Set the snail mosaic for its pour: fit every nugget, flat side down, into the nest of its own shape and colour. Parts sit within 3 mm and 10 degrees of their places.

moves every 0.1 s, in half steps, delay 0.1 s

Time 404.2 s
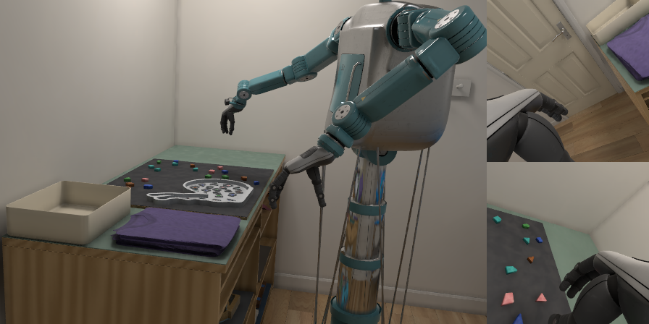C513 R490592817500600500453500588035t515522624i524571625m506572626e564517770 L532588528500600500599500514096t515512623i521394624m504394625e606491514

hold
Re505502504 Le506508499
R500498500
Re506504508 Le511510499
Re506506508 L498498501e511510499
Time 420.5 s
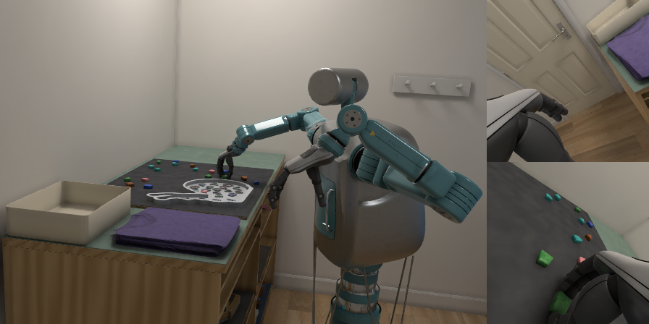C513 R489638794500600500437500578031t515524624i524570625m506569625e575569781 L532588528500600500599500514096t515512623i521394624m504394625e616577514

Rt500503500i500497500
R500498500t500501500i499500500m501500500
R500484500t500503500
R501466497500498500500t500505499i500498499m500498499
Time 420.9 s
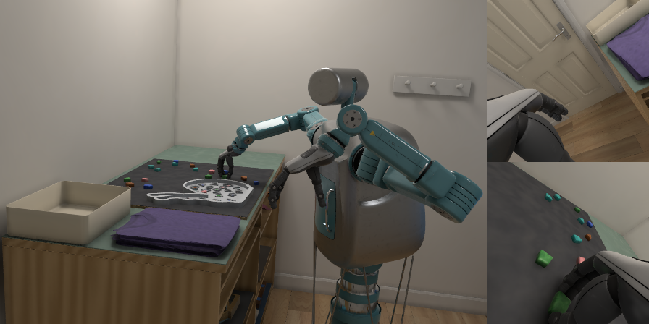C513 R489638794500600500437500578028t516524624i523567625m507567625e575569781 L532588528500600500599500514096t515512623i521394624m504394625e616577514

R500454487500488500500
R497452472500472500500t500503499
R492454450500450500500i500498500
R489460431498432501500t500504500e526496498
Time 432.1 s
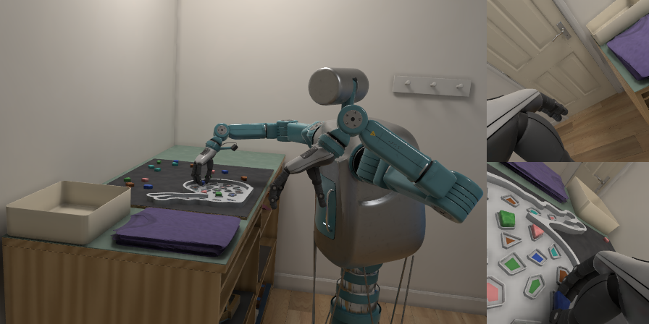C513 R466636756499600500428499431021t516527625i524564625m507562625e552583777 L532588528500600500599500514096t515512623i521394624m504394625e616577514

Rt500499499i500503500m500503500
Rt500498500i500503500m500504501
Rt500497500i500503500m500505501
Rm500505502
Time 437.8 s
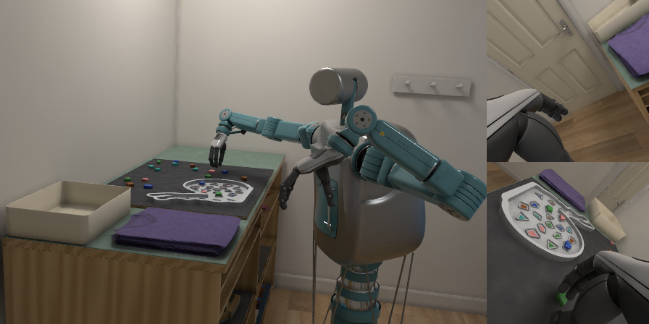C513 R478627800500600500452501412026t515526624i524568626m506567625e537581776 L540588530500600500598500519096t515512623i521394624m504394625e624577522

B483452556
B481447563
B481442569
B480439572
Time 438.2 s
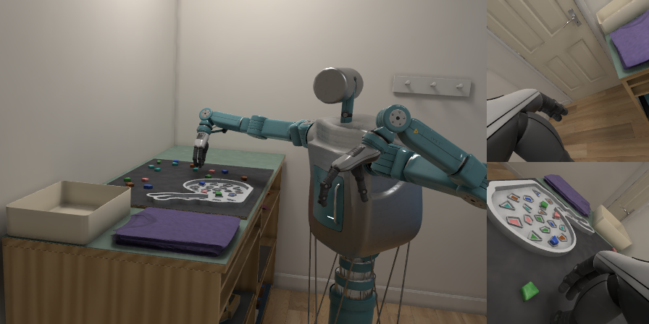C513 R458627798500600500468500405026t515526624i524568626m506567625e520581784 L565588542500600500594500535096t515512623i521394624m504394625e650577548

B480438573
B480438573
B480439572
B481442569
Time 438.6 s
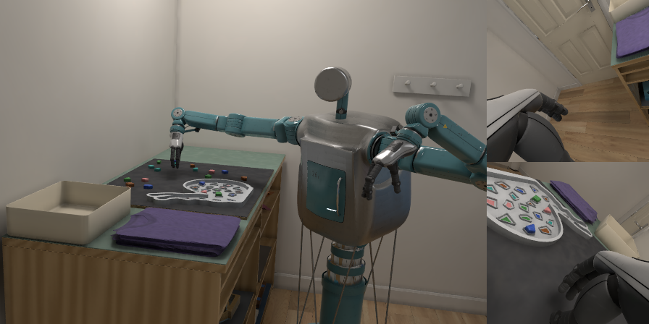C513 R432627789500600500490500400026t515526624i524568626m506567625e496581789 L594588565500600500583500556096t515512623i521394624m504394625e676577589

B482447564
B484453557
B486459549
B488466541
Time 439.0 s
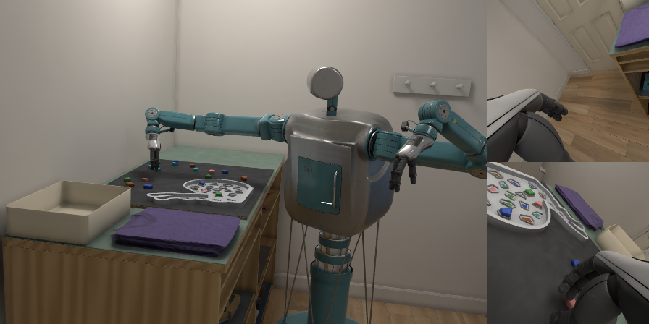C513 R411627776500600500511500401026t515526624i524568626m506567625e474581789 L615588589500600500570500571096t515512623i521394624m504394625e690577630

B491475531
B494484520
B497493508
hold
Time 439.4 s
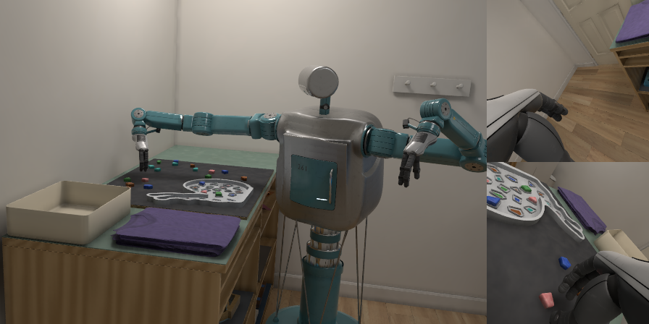C513 R402628768500600500521500402026t515526624i524568626m506567625e463581787 L624588603500600500563500578096t515512623i521394624m504394625e694577650

hold
hold
hold
R510516493
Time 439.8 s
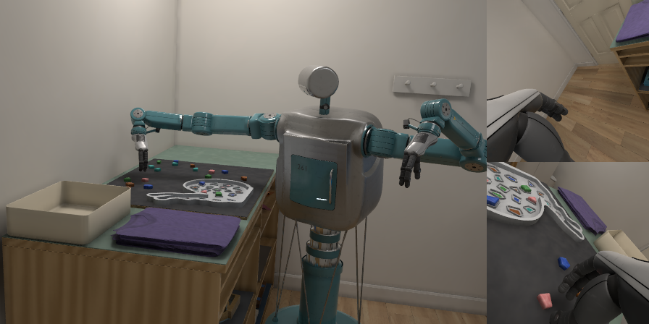C513 R402627768500600500521500402026t515526624i524568626m506567625e463581788 L624588602500600500562500578096t515512623i521394624m504394625e694577651

R520534483
R520544485
R512544492497500499500t500504500i500496500m500497500
R504534495t500506500i500494500m500495500
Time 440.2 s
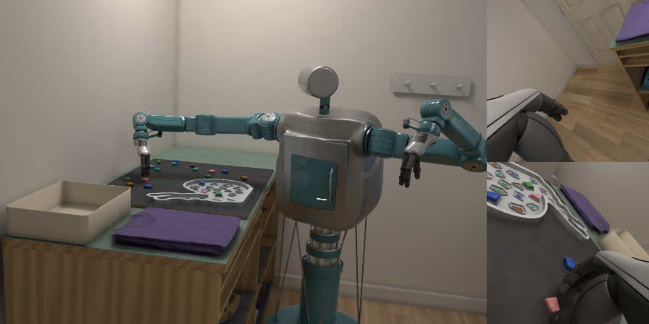C513 R405633765500600501521501402026t515526624i524568626m506567625e466583795 L624588603500600500562500578096t515512623i521394624m504394625e694577651

R502520499t500506500i500494500m500495500
Rt500505500i500494500m500495500
R500502500t500501500i500498500m500499500
Rt501504499i500497499m500498499
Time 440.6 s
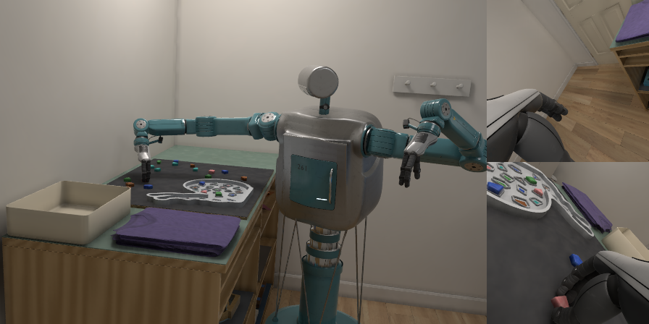C513 R406638765500600500521500402015t515532625i524561626m506562625e466585795 L624588603500600500562500578096t515512623i521394624m504394625e694577651

Ri500499499m500499499
R500498500t500505499i500497499m500497499
R500482500
R501466497
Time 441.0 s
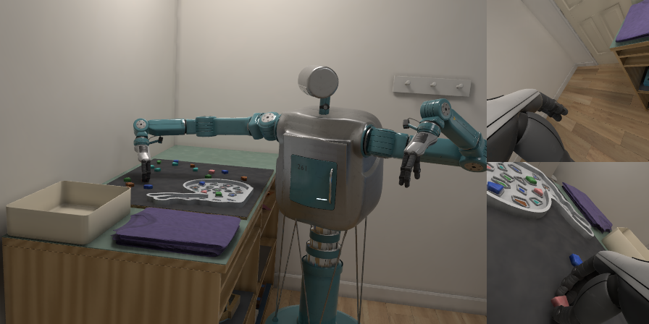C513 R406638765500600500521500402013t515533624i524560625m507562625e466585795 L624588603500600500562500578096t515512623i521394624m504394625e694577651

R511454483500494500500
R526450462500486500500
R546452432500474500500
R562456405500466500500t501505499
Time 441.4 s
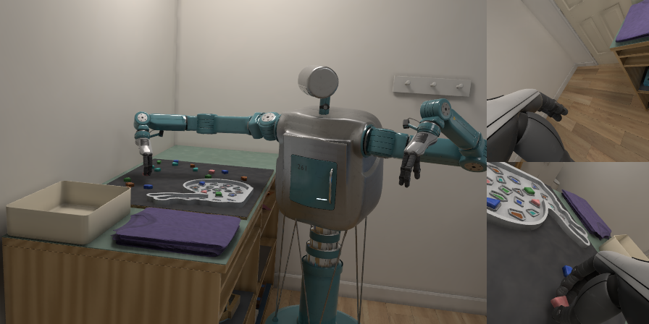C513 R408629761500600500526500403013t515533625i524560625m507561625e467582797 L624588603500600500562500578096t515512623i521394624m504394625e694577651

R570470395500460500500
R572486391499458498500
R572496391499460498500
R572500391499460498500e480520452
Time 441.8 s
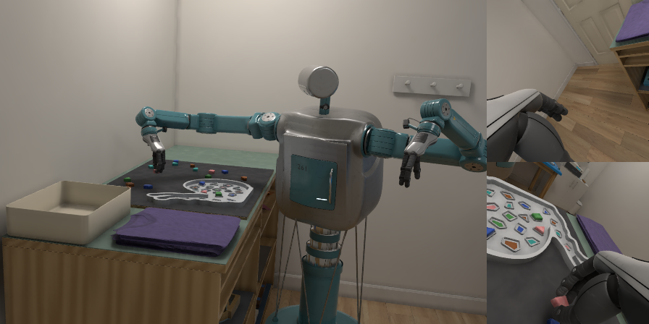C513 R423623740500600501552501414012t515533625i524560625m507561625e466582796 L624588603500600500562500578096t515512623i521394624m504394625e694577651

R572504391497458499500
R572508391497458499500
R570512395499460498500
R563514400500464500500
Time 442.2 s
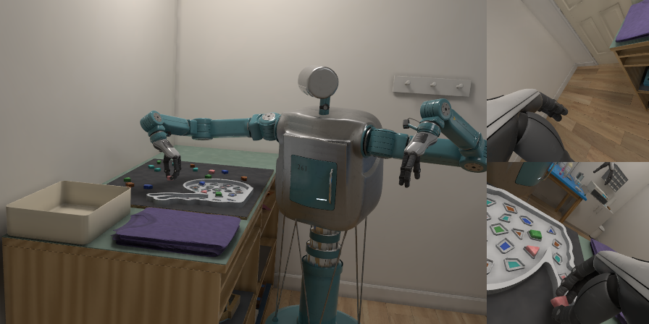C513 R439623716500600500575500434012t515533625i524560625m507561625e462588783 L624588603500600500562500578096t515512623i521394624m504394625e694577651

R548512423500472500500
R533510451499482498500
R516504478
R504500494498498501500
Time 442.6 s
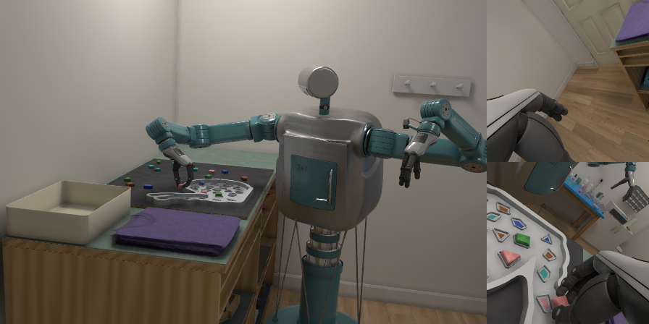C513 R451626700500600500588500452012t515533625i524560625m507561625e460593768 L624588603500600500562500578096t515512623i521394624m504394625e694577651

R500500500
hold
R501504502
R509520504502502499500
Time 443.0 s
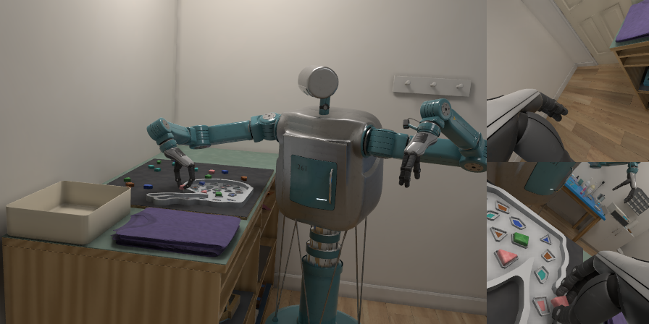C513 R451626699500600499588500453012t515533625i524560625m507561625e460593768 L624588603500600500562500578096t515512623i521394624m504394625e694577651

R516538510501504497500
R514540509e505506522
R507532505t502505498
R504522503
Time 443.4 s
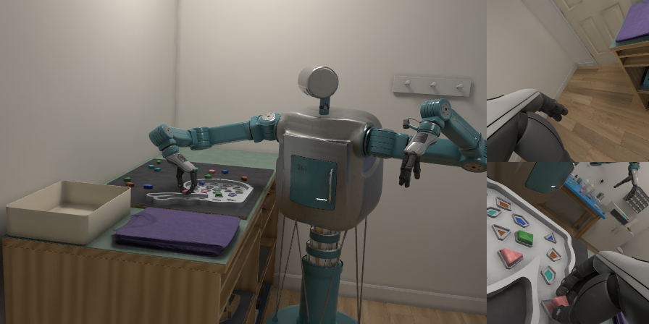C513 R454632700501600500587499451012t515533625i524560625m507561625e461594771 L624588603500600500562500578096t515512623i521394624m504394625e694577651

R501518502
R500512500
R500510500
hold
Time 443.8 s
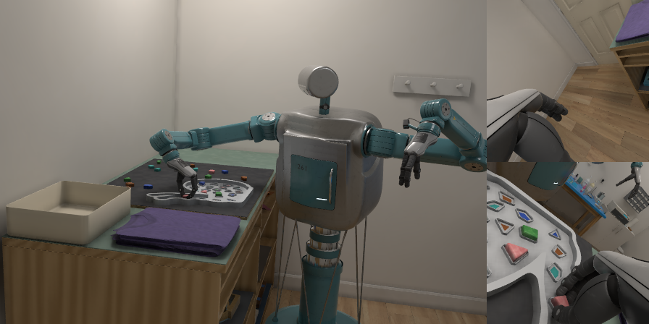C513 R454636701501600500587499451012t516533624i524560625m507561625e461595772 L624588603500600500562500578096t515512623i521394624m504394625e694577651

hold
Rt501504499m500499500
Rt500501500i500499500
Rt500499500i500501500m500501500
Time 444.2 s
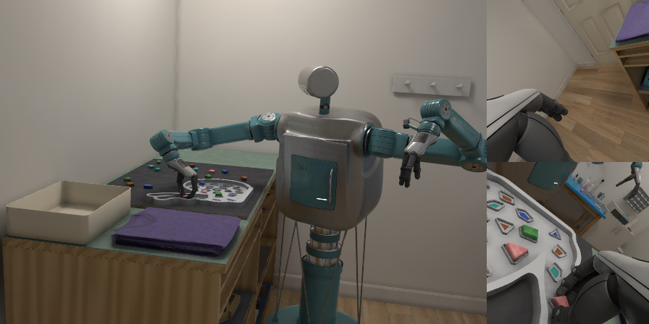C513 R454636701501600499587499451012t516533624i524559625m507560624e461595772 L624588603500600500562500578096t515512623i521394624m504394625e694577651

Rt500499500i500502500m500502500
Rt500498500i500503500
Rt500498500i500503500m500504501
Rt500497500i500503500m500505501
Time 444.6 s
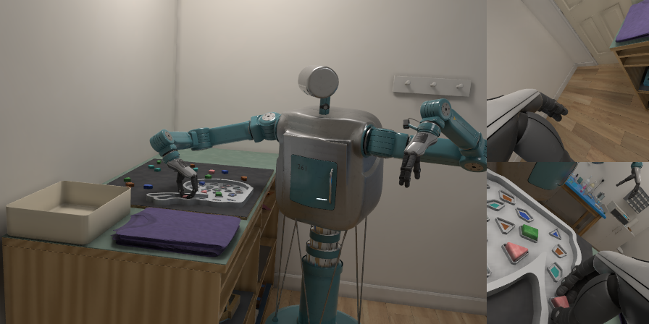C513 R454637701501600499587499451015t515531624i524561625m507561623e461596772 L624588603500600500562500578096t515512623i521394624m504394625e694577651

Rt500498500
Rm500506502
Rm500506502
R502500499501500502500t500499500i500502500m500508503
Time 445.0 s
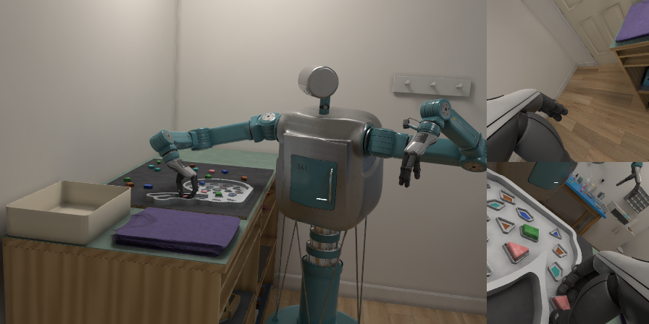C513 R454637701501600500587499451020t515528624i524564625m506562623e461596772 L624588603500600500562500578096t515512623i521394624m504394625e694577651

R502480499t500498500i500504500m500511503
R497458499501502502500m500511503
R483454506501510502500t500495500i500505500
R464462518502518499500m500500499
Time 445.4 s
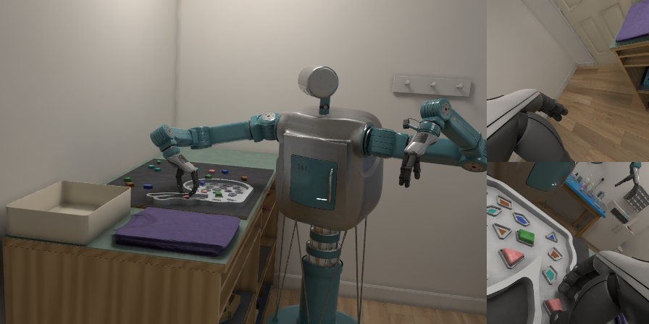C513 R453631701500600500587500450029t515527624i524568625m506573626e461594772 L624588603500600500562500578096t515512623i521394624m504394625e694577651

R438468532500534500500m500498499
R414470542500546500500
R401478548500552500500
R399488549500554500500
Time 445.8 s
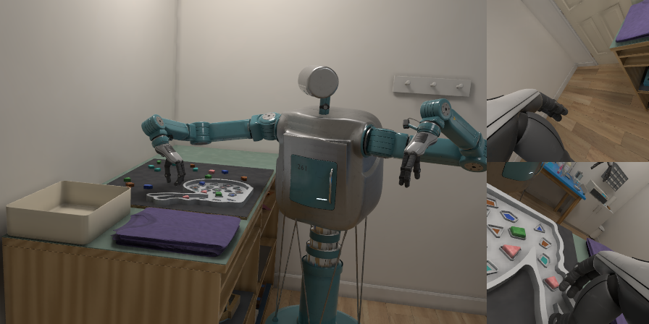C513 R438624708500600500570500428033t515523624i524571625m506572625e461590776 L624588603500600500562500578096t515512623i521394624m504394625e694577651

R399496549501554502500
R398500550501554502500
R399504549501554502500
R399508549501554502500e498484492
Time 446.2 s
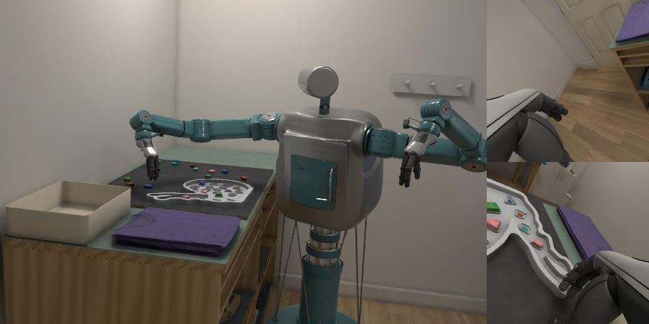C513 R416623719501600500535500406033t515523624i524571625m506571625e461588779 L624588603500600500562500578096t515512623i521394624m504394625e694577651

R401512548501554502500
R406512544501550502500
R429512532501538502500
R455510521501524502500
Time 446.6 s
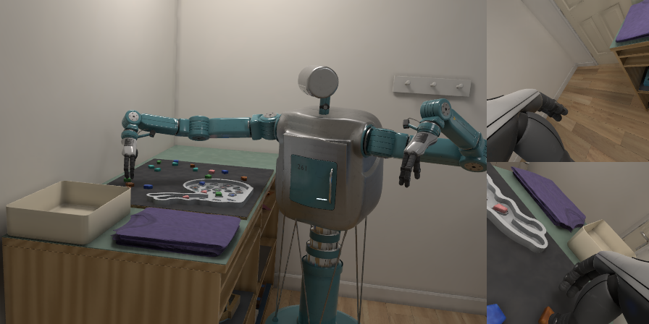C513 R396626728501600500498500400033t515523624i524571625m506571625e459584773 L624588603500600500562500578096t515512623i521394624m504394625e694577651

R476506510502512504500
hold
hold
R500500500500500500500
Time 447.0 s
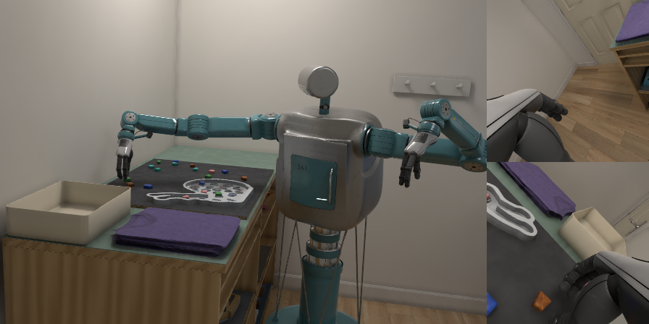C513 R391627730500600501490501401033t515523624i524571625m506571625e459583769 L624588603500600500562500578096t515512623i521394624m504394625e694577651

hold
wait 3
R509518491
R519536484498502501500
R519546488
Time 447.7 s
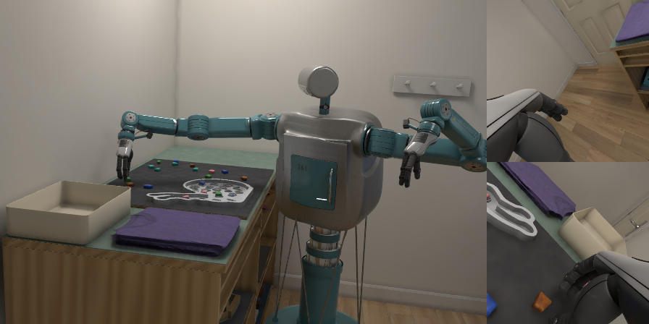C513 R392628729500600500490500401033t515523624i524571625m506571625e459584770 L624588603500600500562500578096t515512623i521394624m504394625e694577651

R511544495t500503500i499497500m500497500
R504534495t500505500i499495500m500495500
R501520497i500495500
R500508500t500504500i500495500m500495500
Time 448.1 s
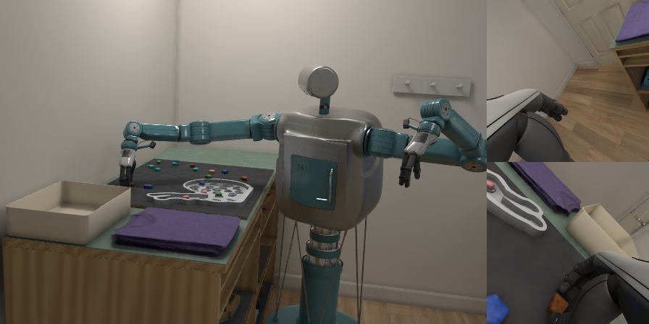C513 R395637727500600500489500401029t515525624i524568625m506569625e460590775 L624588603500600500562500578096t515512623i521394624m504394625e694577651

Rt500499500i500496500m500495500
Rt500503499i500499499m500499499
Rt500504499
R500498500t501506499i500498499m500500499
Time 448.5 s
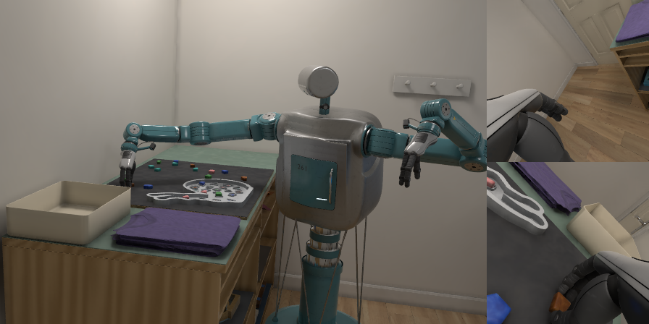C513 R395638727500600500489500401023t515527624i524564625m506564625e461590775 L624588603500600500562500578096t515512623i521394624m504394625e694577651

R500484500
R502466499m500498500
R517454494500494500500
R540452486500484500500
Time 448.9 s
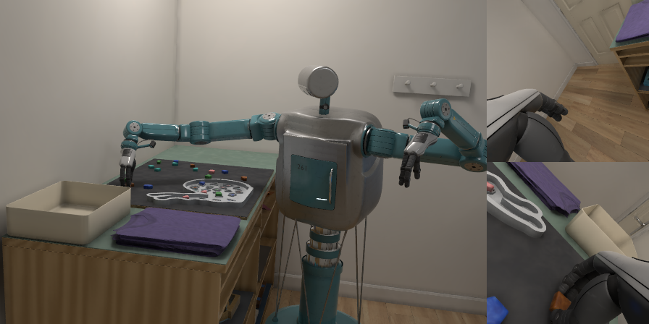C513 R395635727500600500489500401022t515529624i524565625m506565625e460589776 L624588603500600500562500578096t515512623i521394624m504394625e694577651

R572454474502472499500
R599458465500464500500e510486551
R611472459499458498500e511484544
R616486459499456498500e509492531
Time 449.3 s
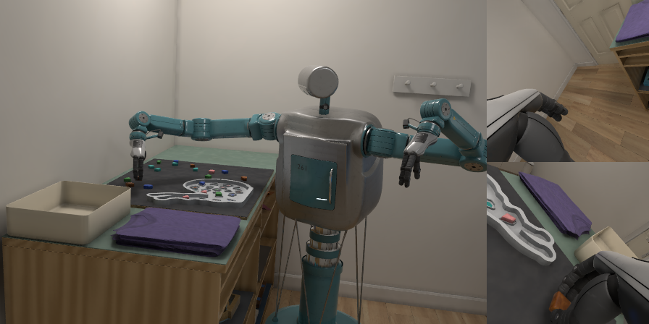C513 R409624722499600500508500400021t515528624i524565625m506565625e462586785 L624588603500600500562500578096t515512623i521394624m504394625e694577651

R617494456499456498500
R617496456499456498500
R615500457499456498500
R615502457501456497500
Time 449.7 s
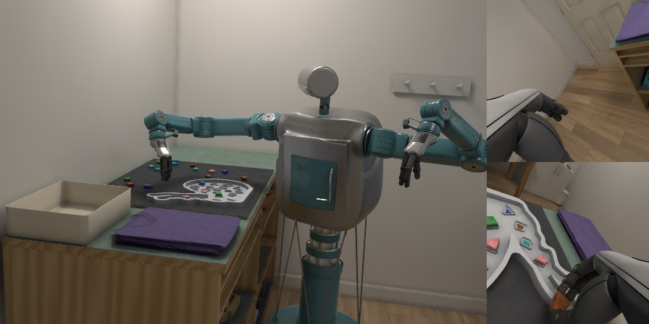C513 R434622714499600500539501408021t515528624i524565625m506565625e464585790 L624588603500600500562500578096t515512623i521394624m504394625e694577651

R617506456500456496500
R615508457499456498500
R613512458499458498500
R606514461499460498500e491520455
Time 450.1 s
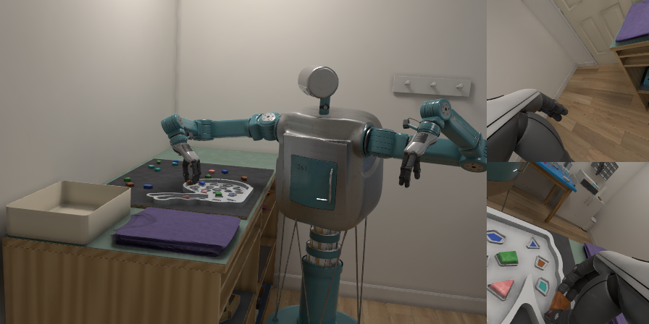C513 R460623705499600501567501426021t515528624i524565625m506565625e463589786 L624588603500600500562500578096t515512623i521394624m504394625e694577651

R579512471499470498500e492514463
R551508481499480498500
R524504490
R507500496
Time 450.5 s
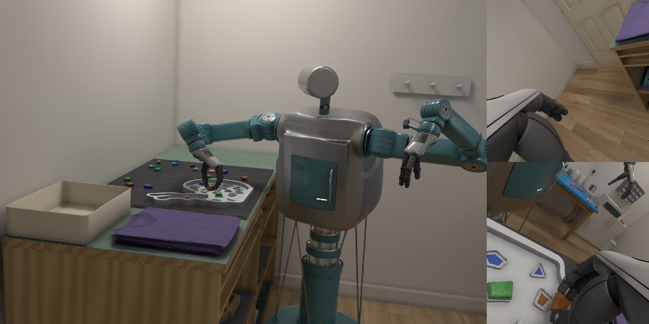C513 R477626699500600500582500443021t515528624i524565625m506565625e462592779 L624588603500600500562500578096t515512623i521394624m504394625e694577651

hold
hold
R508520503500496500500
R516540505499494498500
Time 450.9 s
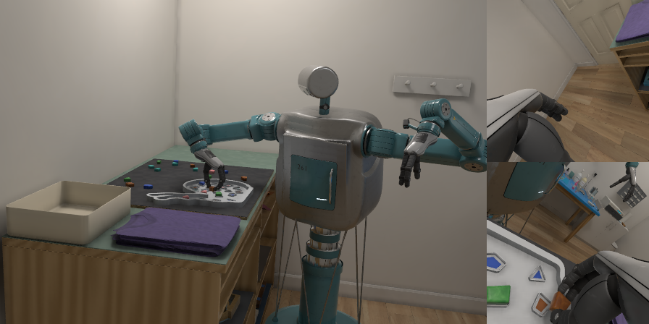C513 R479626699500600500583500444021t515528624i524565625m506565625e462593778 L624588603500600500562500578096t515512623i521394624m504394625e694577651

R514542506
R507532505500498500500
R503522501
R502516499
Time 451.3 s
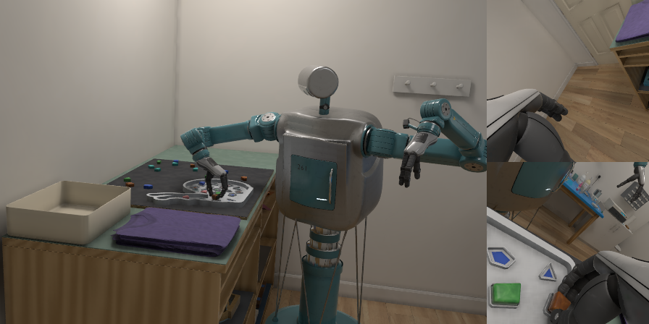C513 R481634700501600500584499446021t515528624i524565625m506565625e462595780 L624588603500600500562500578096t515512623i521394624m504394625e694577651

R500512500
R500510500
hold
R498504501
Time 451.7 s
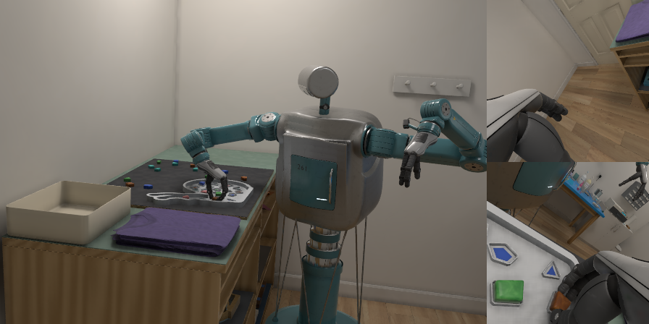C513 R481637700501600500584499446021t515528624i524565625m506565625e463596780 L624588603500600500562500578096t515512623i521394624m504394625e694577651

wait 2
Rt500502500i500499500m500499500
Rt500499500i500499500m500499500
Ri500501500m500501500
Rt500498500i500502500m500502500
Rt500498500i500503500m500503500
Rt500497500i500503500m500504500
Ri500504500m500504500
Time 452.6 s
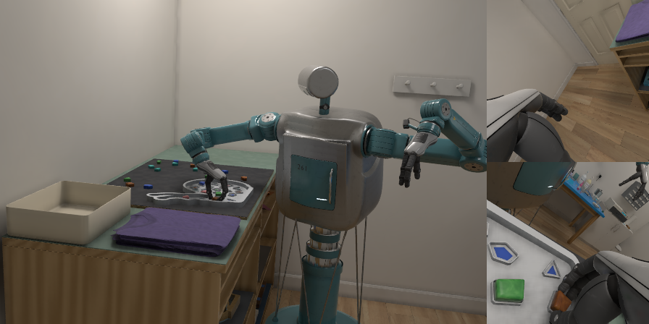C513 R481637700501600500584499446026t515526624i524567625m507567625e463596780 L624588603500600500562500578096t515512623i521394624m504394625e694577651

hold
Rm500501500
Rt500499500
R500486500t500497500i500502500m500502500
R500464500m500503500
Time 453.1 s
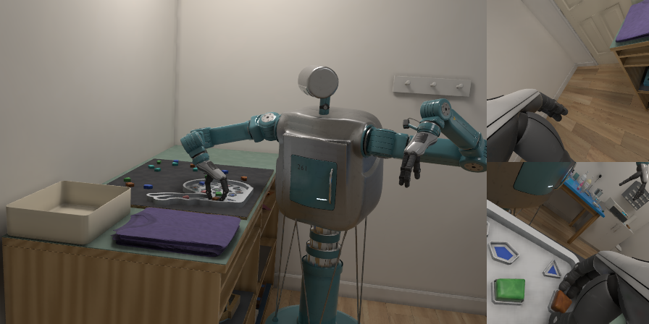C513 R481637700501600500584500446031t515524624i524571625m507570625e463596780 L624588603500600500562500578096t515512623i521394624m504394625e694577651

R490454494499506503500t500499500i499500500m500501500
R474458484499516503500
R449466470500534500500i500499500
R418472454500552500500
